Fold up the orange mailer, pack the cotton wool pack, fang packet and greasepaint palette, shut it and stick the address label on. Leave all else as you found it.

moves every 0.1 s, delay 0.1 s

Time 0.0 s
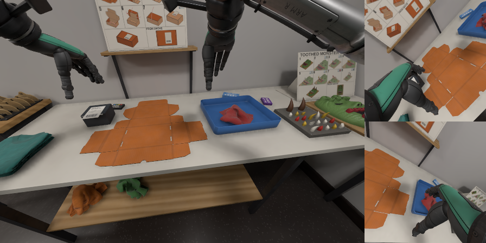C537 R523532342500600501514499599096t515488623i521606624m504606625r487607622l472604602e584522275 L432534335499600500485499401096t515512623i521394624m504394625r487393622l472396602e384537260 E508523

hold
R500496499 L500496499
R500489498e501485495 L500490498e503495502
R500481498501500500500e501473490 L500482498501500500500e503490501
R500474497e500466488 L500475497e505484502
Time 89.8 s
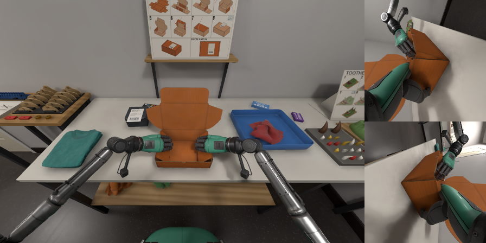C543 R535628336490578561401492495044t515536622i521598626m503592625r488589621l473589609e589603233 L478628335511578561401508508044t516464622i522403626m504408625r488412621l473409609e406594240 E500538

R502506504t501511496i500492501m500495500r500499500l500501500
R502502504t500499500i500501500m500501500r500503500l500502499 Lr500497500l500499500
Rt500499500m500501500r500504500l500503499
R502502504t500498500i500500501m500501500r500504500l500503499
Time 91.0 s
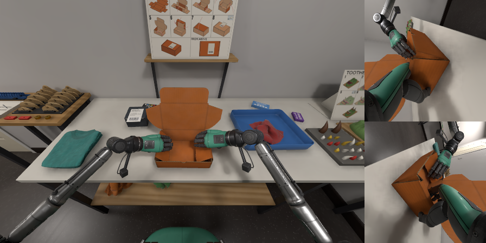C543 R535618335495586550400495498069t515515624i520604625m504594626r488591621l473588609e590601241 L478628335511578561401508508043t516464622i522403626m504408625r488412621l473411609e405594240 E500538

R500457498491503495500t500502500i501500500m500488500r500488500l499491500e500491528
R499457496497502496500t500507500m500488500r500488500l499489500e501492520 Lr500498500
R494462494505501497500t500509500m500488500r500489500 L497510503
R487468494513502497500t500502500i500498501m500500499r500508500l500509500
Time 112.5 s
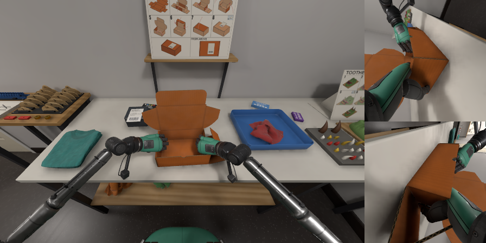C543 R533629340511562577401510506000t514541622i520554623m503553625r487553622l472555609e598598235 L475629335503579561400506497010t516458622i521432624m504433623r488430621l473426609e405594238 E500538

Rt503517493i500495498 L500509501t502481491
L500511501t501482492r500501500
L499513501502504498500i500500501
Rt503516493i500495498 L499514501502503499500
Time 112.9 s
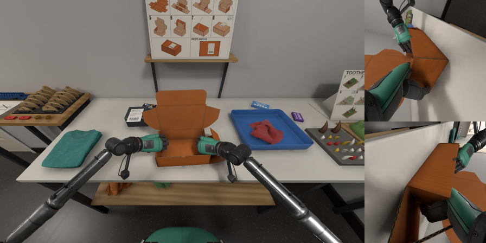C543 R533629341512562577401510506000t514541622i520554623m504554625r487553622l472555609e598598235 L475629336503579561400506497012t516459623i521431624m504432623r488430621l473426609e405594238 E500538

L500515501502503500500m500500501r500499501
R502508503 L500517501502503501500i500500499
L500518501502503501500t502483493
L500518501503502501500m500501499r500499500
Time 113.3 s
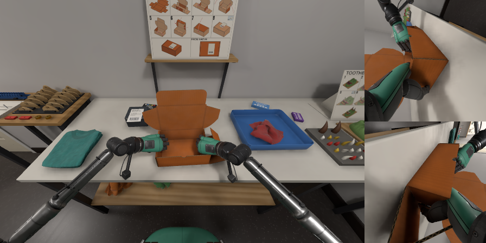C543 R533629341511562578401510506000t514541622i520554623m504554625r487553622l472555609e598598235 L475629336499580561400503495011t515457622i521430624m504431624r488429622l473426609e407595239 E500538

L501519501503502502500m500501499
L501520501503501502500
L501520501503501502500
L501521501503501503500t503485494r500501500
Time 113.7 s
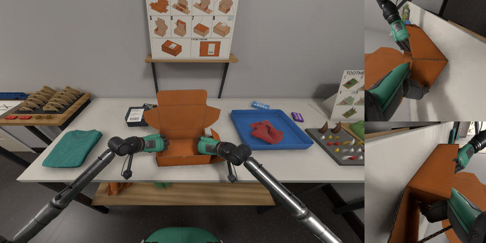C543 R533629341511562578401510506000t514541622i520554623m504553625r487553622l472555609e598598235 L475629336497580560400501493011t514456622i521429624m504430624r488428622l473426609e408596239 E500538

hold
hold
Lr500499500
hold
hold
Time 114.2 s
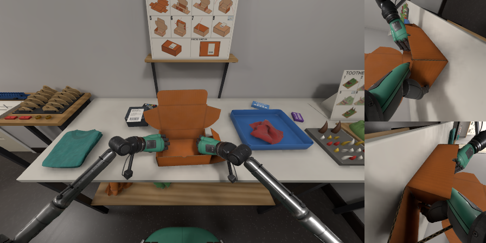C543 R533629341511562578401510506000t514541622i520555623m504553625r487553622l472555609e598598235 L476629336496580560400500493011t514456622i521429624m504430624r488428622l473426609e408596240 E500538

Lt504482491i500503500m500503499r500501500
Lt505474486i500508499m500506499r500502499l500501500
Lt505473484i500509498m500506498
Lt506471484i500511497m500508498r500504499
Ll499501500
hold
Lr500503500l500502500
Ll500502500
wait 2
L499516501504504499500
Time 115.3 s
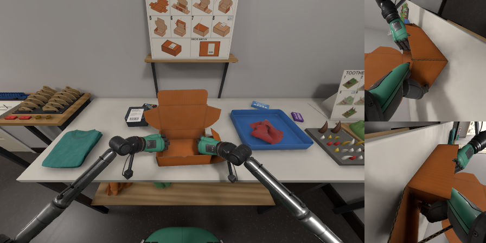C543 R533629341511562578401510506000t514541622i520555623m504553625r487553622l472555609e598598235 L476629336496580560400500493010t514455622i521430624m504431624r488431621l472429609e408596240 E500538

L499512502504506497500r500502500l500499500
L498508502504507496500r500501500
L498506502505507495500r500499500
L498505502r500498500
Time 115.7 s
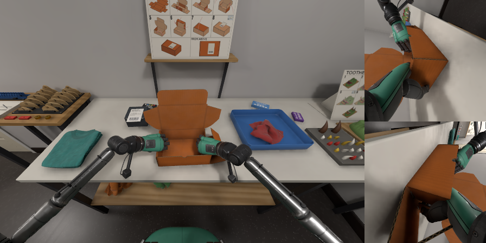C543 R533629340511562578401510506000t514541622i520555623m504553625r487553622l472555609e598598235 L476629336500580560400503497008t515456622i521432624m504433624r488432621l472428609e406594240 E500538

Lt505469483l500501500
Lr500502500
Lr500504499
Lr500503499l500499500
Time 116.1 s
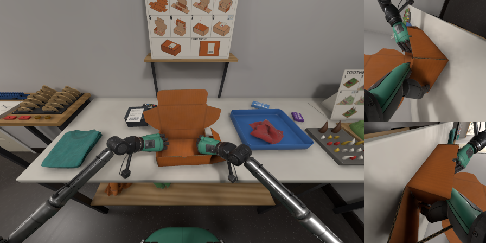C543 R533629340511562578401510506000t514541622i520555623m504553625r487553622l472555609e598598235 L475629336501579561400503497008t516456623i521433623m504433624r488432621l473429609e405594239 E500538

Lt503470483r500498500
hold
Lr500499500l500501500
Lr500502500
Lr500503500
Lt502477488i499506499m500504499r500502500
Lt501492497i500502500m500501500r500499500
L498506501t500501500i500499500m500499500r500498500l500499500
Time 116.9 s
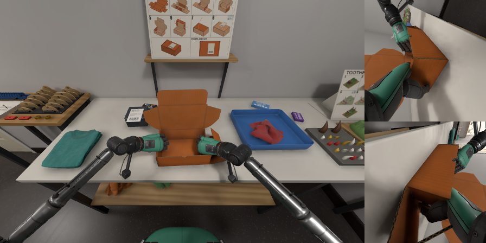C543 R533629340511562578401510506000t514541622i520555623m504553625r487553622l472555609e598598235 L476629336501579561400503497008t516456623i521433624m504433624r488433621l473429609e406594239 E500538

Lt500501500r500497500l500498500
Lt500501500i500498500m500498500r500496500l500497500
Lt500500499i500498500m500497500r500496500l500496500
Lt500500499i500498500m500497500r500498500l500498500
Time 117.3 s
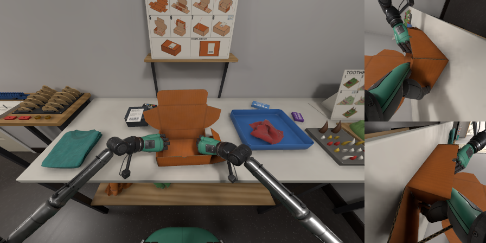C543 R533629340511562578401510506000t514541622i520555623m504553625r487553622l472555609e598598234 L476629336503579562400505499015t516461624i521430624m504431624r488429621l473427609e405594239 E500538

Li500498500r500501500l500501500
Lr500503500l500503500
L498506501501501501500r500504500l500504500
L500507501501499503500i500501500r500504500
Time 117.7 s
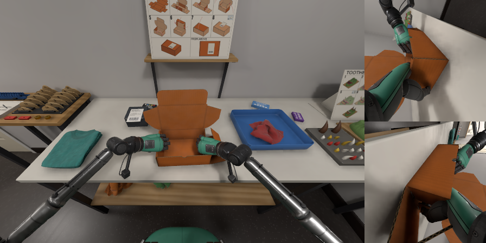C543 R533629340511562578401510506000t514541622i520555623m504553625r487553622l472555609e598598234 L476629336503579562400505499019t516462623i521427624m504428624r488430621l473427609e406594239 E500538

L501507501501499503500t500498499i500502499
L503507501501499503500
Li500501500m500502500
L501506501502500501500t499506501i500498502m500501501r500502500l500503500
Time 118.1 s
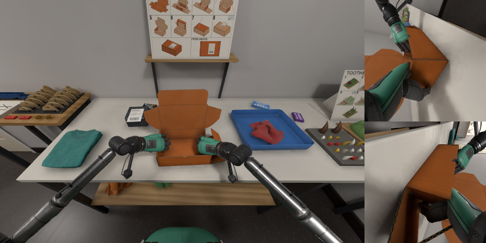C543 R533629340511562578401510506000t514541622i520555623m504553625r487552622l472555609e599598235 L477629336498579561400500496018t515462623i521428623m504428624r487433621l473429609e408595240 E500538

L500506501t500506501i500504502m500506501r500504501l500505500
Li500509501m500510501r500501501l500505500
Lt500504501i500511500m500507500r500498500l500505500
Lt500495499i500502499m500501499r500502499l500501500
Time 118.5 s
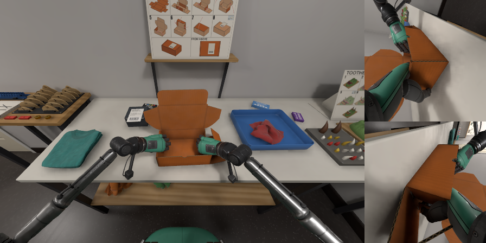C543 R533629340511562578401510506000t514541622i520555623m504553625r487552622l472555609e598598234 L477629336498578562400500496018t515467624i521433625m504435626r487435622l473434609e408595239 E500538

Lt502478492i499507497m500503497r500504499l500499500
L499505502t505464482i499515494m501507496r500505499
Lt505462479i499520493m501511496r501505499l500501500
Lr501504499
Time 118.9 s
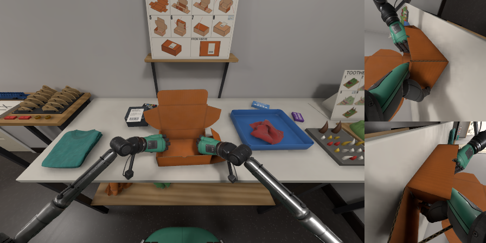C543 R533629340511562578401510506000t514541622i520555623m504553625r487552622l472555609e598598234 L477629336497579562400500496007t516461622i520438624m504438623r487438621l473434609e408595240 E500538

Lr500504499l500503500
Lt504469483i500512496
Lt503474487i500509497m500504499r500501500
Lt502479490i500506498m500502500
Lt501485494i500502499m500501500
L501507501501501500500t501489496i501500500m500499500r500500501
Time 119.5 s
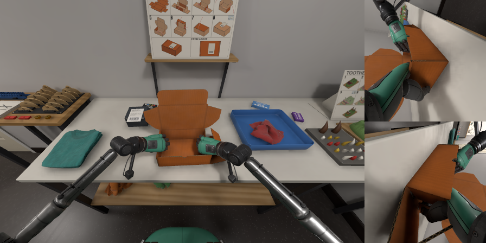C543 R533629340511562578401510506000t514541622i520555623m504553625r487552622l472555609e599598235 L477629336496579562400499495005t516460623i520441624m505440624r488440621l473437609e408596240 E500538

L501509501t500491497i501499500
L501510502501501500500t500493497i500499500
L501511502501500500500t501491497r500502499
L501512502501500501500t502487495i500503499m500501500
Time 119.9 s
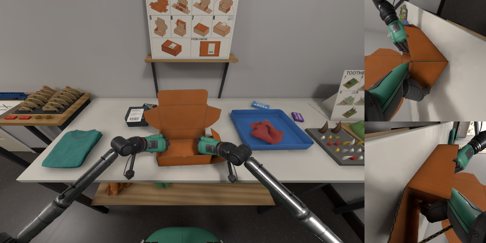C543 R533629341511562578401510506000t514541622i520555623m504553625r487552622l472555609e598598235 L477630336495579561400499494007t515461623i521439624m504439624r488440622l473437609e409596240 E500538

L500513501t503481492i500507498m500503499r500503499
L500514502t503478491i500507498m500504499
L501515502502500501500i499507498l500501500
Lt503479491i500506498
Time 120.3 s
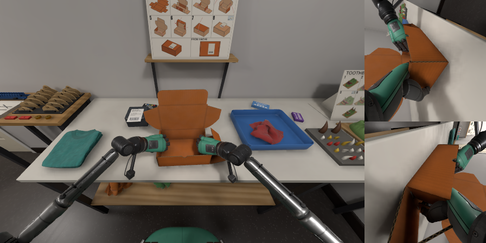C543 R533629341511562578401510506000t514541622i520555623m504553625r487552622l472555609e598598235 L477630336494579561400498493004t514461623i521441623m504441624r488441621l473437609e409596240 E500538

Lt503481492i500505498
L500515502t503483494i500503499m500502500
Lt503485495m500501500
Lt503486495i500502500r500501500
Lt502488496i500501500m500500499
Lt502491497i500499500m500499500
L500513502t502492497
L500510502502502500500
L500508502t502489497i500501500m500501500
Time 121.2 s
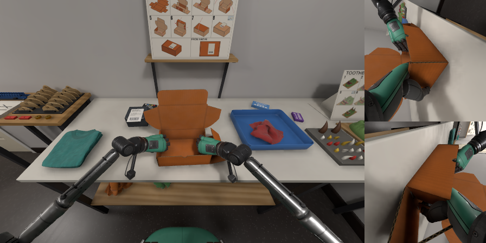C543 R533629341511562578401510506000t514541622i520555623m504553625r487552622l472555609e598598235 L477630336494579561400497493007t514462623i521440624m504440624r487441621l473438609e409596240 E500538

L500507502t502490497i500502500
L500506502t500497499i500501500r500501500
Rt504515494i500495498m500494497 Lt500501500i500499500m500499500r500499500l500499500
Lt500502500i500498500m500498500r500498500l500498500
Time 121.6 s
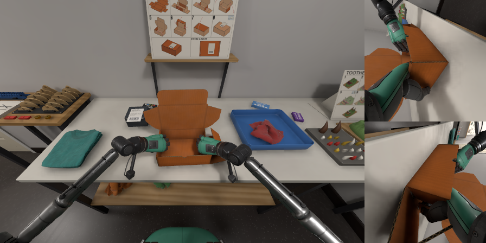C543 R533629341511562578401510506000t514541622i520555623m504553625r487552622l472555609e598598235 L477629336494579561400497494007t514462623i521440624m504440624r487441622l473438609e409596240 E500538

Lt500502500i500497500m500497500r500497500l500497500
Lt500502500i500497500m500497500r500497500l500497500
Lt500507500i500493500m500494500r500493500l500493500
Lt500512500i500491501m500492501r500490500l500491500
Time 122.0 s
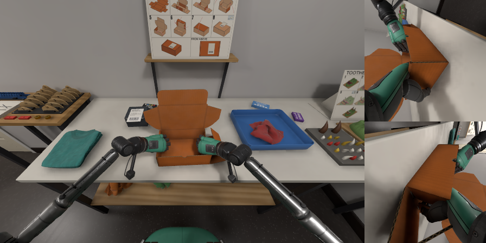C543 R533629340511562578401510506000t514541622i520555623m503553625r487552622l472555609e598598235 L477630336495579562400498494014t514465624i521437624m504437624r487437622l473435609e409596240 E500538

Lr500492500
Lt501507501i500497501
hold
hold
